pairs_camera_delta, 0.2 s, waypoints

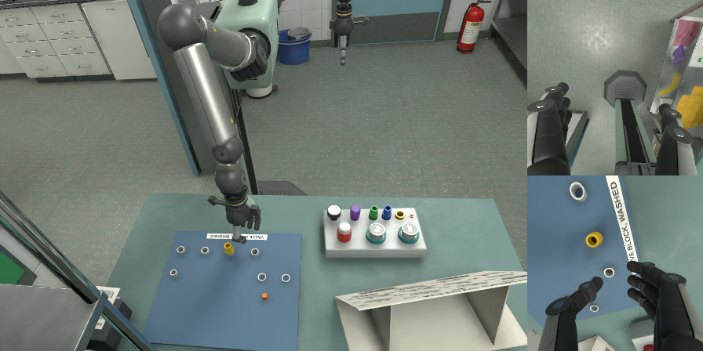R -51 166 1040, 13 69 72, 33 -71 62, 35, tips 0 -27 145, 23 26 146, 0 26 147, -23 25 146. L 322 -506 1441, 12 69 71, -12 72 -68, 126, tips 0 76 145, 23 -74 147, 0 -74 147, -23 -74 147. Base. Camera 945, -12 -69 -71

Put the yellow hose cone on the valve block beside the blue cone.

R: position x=-43 y=+16 z=+5 rotation rx=+0.0 ry=-0.2 rz=-0.1 grip=-1 thumb thumb_x=+0 thumb_y=+0 thumb_z=+0 index index_x=+0 index_y=+0 index_z=+0 middle middle_x=+0 middle_y=+0 middle_z=+0 ring ring_x=+0 ring_y=+0 ring_z=+0 | L: position x=+0 y=+0 z=+0 | base forward=+0 left=+0 turn_left=+0.0
